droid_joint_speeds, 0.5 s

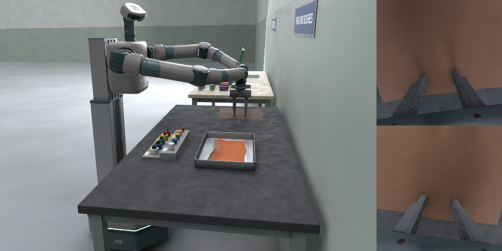R joints 78 -8 -83 47 75 -88 -36, 708 108 13, 0 0 -100, 100 1 0, 56. L joints 95 37 -116 77 100 -68 -53, 706 308 13, 0 -1 -100, -100 0 0, 56. Torso joints 663. Base. Camera 744 -1944 534, -17 95 -28, 99 17 -1

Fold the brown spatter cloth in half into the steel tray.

[0.00, -0.01, 0.00, -0.02, 0.00, 0.00, -0.01, 0.62, 0.01, 0.00, 0.00, 0.00, 0.00, -0.01, 0.00, 0.62, -0.001, 0.000, 0.000, 0.000]
